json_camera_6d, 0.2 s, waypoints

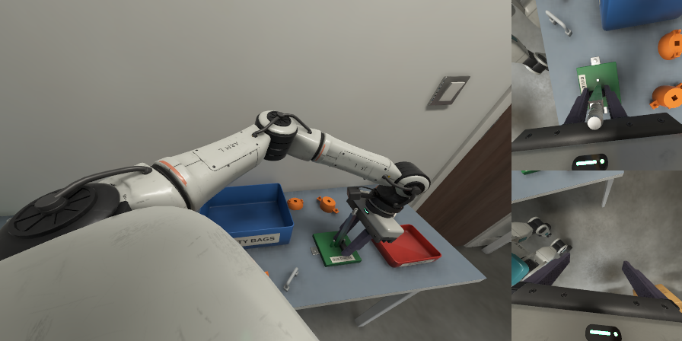R 497 254 59, 0 79 61, 97 14 -18, 128. L 262 223 514, -23 79 57, -11 -60 79, 38. Base. Head 52 38. Camera 525, 0 -79 -61
{"right": {"position": [0.497, 0.254, 0.059], "rotation": [0.227, -0.597, 0.770, 0.974, 0.141, -0.178], "gripper": 0.128}, "left": {"position": [0.262, 0.223, 0.514], "rotation": [-0.967, -0.120, -0.227, -0.111, -0.602, 0.791], "gripper": 0.038}, "base": [0.000, 0.000, 0.000], "head": [0.914, 0.656]}

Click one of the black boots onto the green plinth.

{"right": {"position": [0.497, 0.254, 0.059], "rotation": [0.227, -0.597, 0.770, 0.974, 0.141, -0.178], "gripper": 0.128}, "left": {"position": [0.262, 0.223, 0.514], "rotation": [-0.967, -0.120, -0.227, -0.111, -0.601, 0.792], "gripper": 0.050}, "base": [0.000, 0.000, 0.001], "head": [0.913, 0.656]}
